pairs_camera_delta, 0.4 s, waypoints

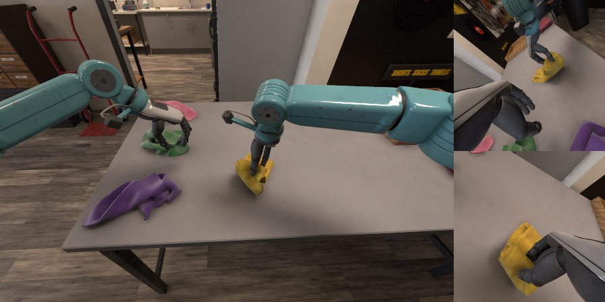R 82 53 509, -20 91 37, 46 -25 85, 13, tips 15 32 125, 21 60 126, 4 59 125. L -147 -22 504, 0 73 68, -89 31 -34, 26, tips 15 -26 124, 21 -67 125, 4 -67 125. Base. Head 0 43. Camera 1280, 0 -73 -68

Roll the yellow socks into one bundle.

R: position x=+6 y=-7 z=+18 rotation rx=-12.0 ry=-7.4 rz=+1.7 grip=-4 thumb thumb_x=+0 thumb_y=+3 thumb_z=-1 index index_x=+0 index_y=-2 index_z=-1 middle middle_x=+0 middle_y=-1 middle_z=+0 | L: position x=+0 y=+0 z=+0 grip=-1 thumb thumb_x=+0 thumb_y=-1 thumb_z=+0 index index_x=+0 index_y=+0 index_z=+0 middle middle_x=+0 middle_y=+0 middle_z=+0 | base forward=+0 left=+0 turn_left=+0.0
